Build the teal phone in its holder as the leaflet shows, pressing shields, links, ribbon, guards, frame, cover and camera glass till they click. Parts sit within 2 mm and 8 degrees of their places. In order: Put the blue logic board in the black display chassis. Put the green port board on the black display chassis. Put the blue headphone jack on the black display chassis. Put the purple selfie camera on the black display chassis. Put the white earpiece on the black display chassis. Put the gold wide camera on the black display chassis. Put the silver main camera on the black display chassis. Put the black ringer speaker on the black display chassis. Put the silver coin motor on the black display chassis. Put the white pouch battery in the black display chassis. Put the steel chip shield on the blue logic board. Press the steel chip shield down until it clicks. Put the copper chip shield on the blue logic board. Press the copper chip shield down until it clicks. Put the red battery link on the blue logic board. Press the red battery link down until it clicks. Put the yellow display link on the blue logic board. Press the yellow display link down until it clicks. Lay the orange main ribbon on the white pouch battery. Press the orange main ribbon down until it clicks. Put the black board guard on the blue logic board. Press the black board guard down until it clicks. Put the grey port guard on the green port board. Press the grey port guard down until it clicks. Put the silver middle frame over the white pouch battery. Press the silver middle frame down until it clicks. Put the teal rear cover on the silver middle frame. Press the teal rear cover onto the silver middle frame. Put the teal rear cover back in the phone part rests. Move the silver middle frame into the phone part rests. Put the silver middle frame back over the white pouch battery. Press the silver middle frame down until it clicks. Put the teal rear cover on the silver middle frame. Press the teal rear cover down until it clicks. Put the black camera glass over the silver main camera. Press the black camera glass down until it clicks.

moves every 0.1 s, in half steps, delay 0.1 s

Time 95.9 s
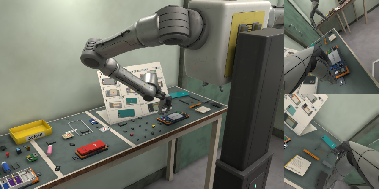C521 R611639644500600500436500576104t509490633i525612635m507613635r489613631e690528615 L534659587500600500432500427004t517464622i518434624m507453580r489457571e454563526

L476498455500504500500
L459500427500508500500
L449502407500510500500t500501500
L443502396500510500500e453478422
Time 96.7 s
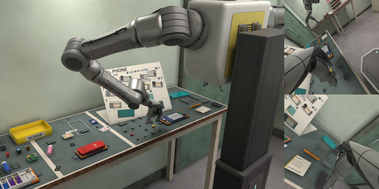C521 R611639644500600500436500576104t509490633i525612635m507613635r489613631e690528615 L517660558500600500424500435009t517467622i518431624m507453580r489457571e440558501

L490500480
L496498487500502500500
L497498490
hold
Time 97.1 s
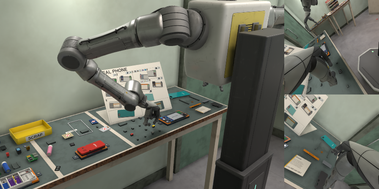C521 R611640644500600500436500576104t509490633i525612635m507613635r489613631e690528615 L516660555500600500424500436009t517467622i518431624m507453580r489457571e439558499

hold
L499500498
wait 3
L504508493500504500500
L507518489500510500500
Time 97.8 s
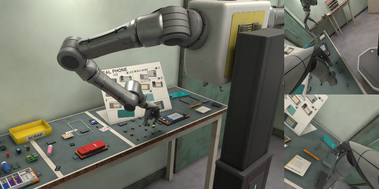C521 R611639644500600500436500576104t509490633i525612635m507613635r489613631e690528615 L516660555500600500423500436009t517467622i518431624m507453580r489457571e439558499

L509530487502514499500
L509536487502514499500
L507532489500510500500
L503522495
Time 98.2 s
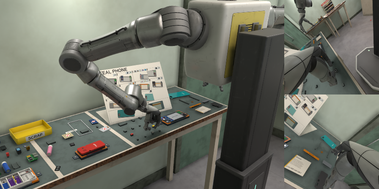C521 R611640644500600500436500576104t509490633i525612635m507613635r489613631e690528615 L517666553500600500418500443009t517467622i518431624m507453580r489457571e441562500

L501514498
L501508498
hold
hold
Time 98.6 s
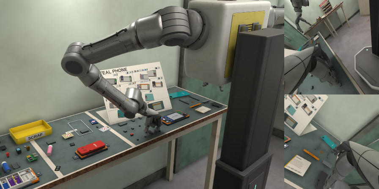C521 R611639644500600500436500576104t509490633i525612635m507613635r489613631e690528615 L518669553500600500417500444009t517467622i518431624m507453580r489457571e442563501

hold
Lt501496500i500504500
Lt501495500i500505500
Lt501495500i500505500
Lt501495500i501505500
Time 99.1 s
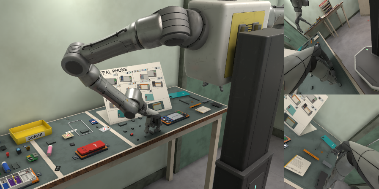C521 R611640644500600500436500576104t509490633i525612635m507613635r489613631e690528615 L518669553500600500417500444002t517463622i518436624m507453580r489457571e442563501

Lt501495500i501505500
Lt500499500i500503500
Lt500498499i500502498m500500499r500500499
Lm500500498r500500498
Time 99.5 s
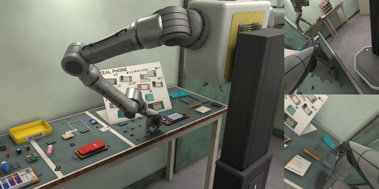C521 R611639644500600500436500576104t509490633i525612635m507613635r489613631e690528615 L518669553500600500417500444000t518461623i519438624m507453580r489457571e442563501

Lm500500497r500500497
L499496496i500501500
L499490496
L499484498
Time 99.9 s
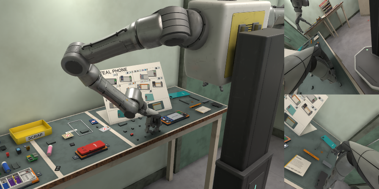C521 R611640644500600500436500576104t509490633i525612635m507613635r489613631e690528615 L517668553500600500417500444000t518461622i519438624m507453577r489457568e442563500

L502478499499500498500
L502474499499500496500
L507474508500498492500
L516480526498494488500
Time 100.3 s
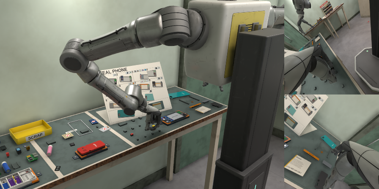C521 R611639644500600500436500576104t509490633i525612635m507613635r489613631e690528615 L518663553503600499418502443000t518461622i519438624m507453577r489457568e441559501

L528488544496490487500
L538494557495486483500
L545498564494486481500
L546498568496486480500
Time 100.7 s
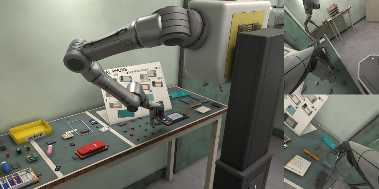C521 R611640644500600500436500576104t509490633i525612635m507613635r489613631e690528615 L526662564515599496423509436000t518461622i519438624m507453577r489457568e444563508

L546498568494484481500
L545500566494484481500
L538500557495486485500
L527500542496490489500
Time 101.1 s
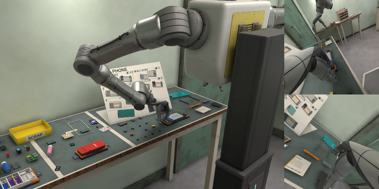C521 R611640644500600500436500576104t509490633i525612635m507613635r489613631e690528615 L536662578528596493432515428000t518461622i519438624m507453577r489457568e451569516

L518502524498494492500
L509504510
L505504503501498498500
L500502500
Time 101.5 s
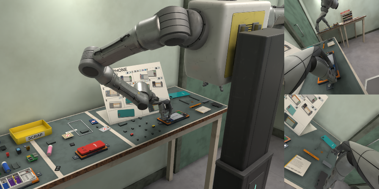C521 R611639644500600500436500576104t509490633i525612635m507613635r489613631e690528615 L539663582532595493434516426000t518461622i519438624m507453577r489457568e453571518

hold
L499500498500500500500
hold
hold
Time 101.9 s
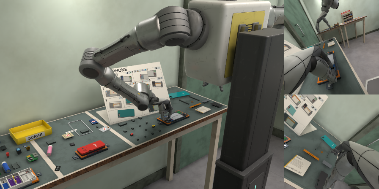C521 R611639644500600500436500576104t509490633i525612635m507613635r489613631e690528615 L539663582532594493435516426000t518461622i519438624m507453577r489457568e454572518

hold
hold
L499504496
L499512498499500502500
L501514498
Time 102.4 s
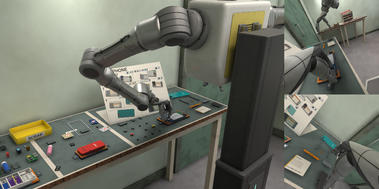C521 R611639644500600500436500576104t509490633i525612635m507613635r489613631e690528615 L539665582531595493435516426000t518461622i519438624m507453577r489457568e454572518

L501512498
L499510496
L499506498
L498502499
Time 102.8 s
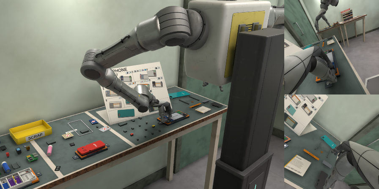C521 R611640644500600500436500576104t509490633i525612635m507613635r489613631e690528615 L538667582531595492435515426000t518461622i519438624m507453577r489457568e455573518

L498500501502502501500
L499500498512500511500
L503500495522498518500
L501500489523498520500
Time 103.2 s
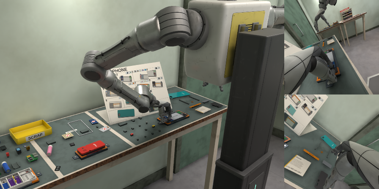C521 R611640644500600500436500576104t509490633i525612635m507613635r489613631e690528615 L538667583525597499434516427000t518461622i519438624m507453577r489457568e455577514

L499500490518498518500
L501500496506498519500
L504502499496498522500
L504502501492500521500t500498500i500503499m500500499r500499499
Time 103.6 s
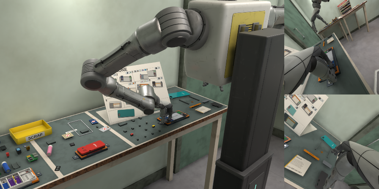C521 R611639644500600500436500576104t509490633i525612635m507613635r489613631e690528615 L538668582511599506432511427000t518460622i519437624m507453577r489457568e456580512

L506502498491500519500e509468556
hold
Lt500498500i500501500
Lt500499500
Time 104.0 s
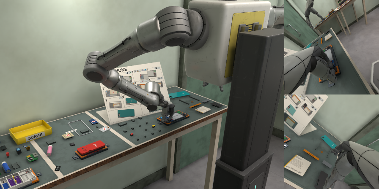C521 R611640644500600500436500576104t509490633i525612635m507613635r489613631e690528615 L538668582502600502432503427000t518461623i519438624m507453576r489456567e457576519

Lt500500499i500499500
Lt500501500
Lt500502500i500498500
hold
Lt499504500i499496501
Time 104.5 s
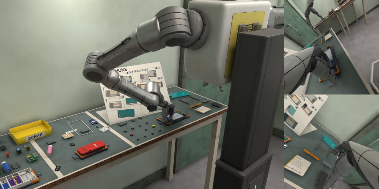C521 R611640644500600500436500576104t509490633i525612635m507613635r489613631e690528615 L538668582502600502432503427000t518461622i519437623m507453576r489456567e457576519

Li499496501
Lt499505500i499495501
hold
L499500498t500501501i499495502
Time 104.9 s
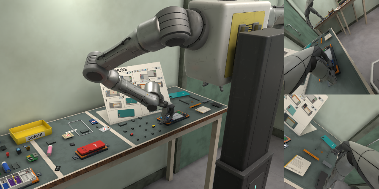C521 R611639644500600500436500576104t509490633i525612635m507613635r489613631e690528615 L538668582502600502432503427006t517466622i519436622m507453576r489456567e457576519

L501492498t500499500
L500484500498500501500
L498474501t500499500m500500501r500500501
L495466504499500502500i500502500m500500502r500501502
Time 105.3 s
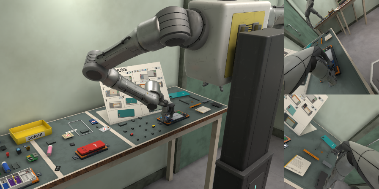C521 R611640644500600500436500576104t509490633i525612635m507613635r489613631e690528615 L538665582502600501432502427007t517465622i518431625m507453576r489456567e456573520

L494466506499500502500i500503499r500501503
L492470507m499500502r500501503
L493478504498500501500m499500502
L496486501
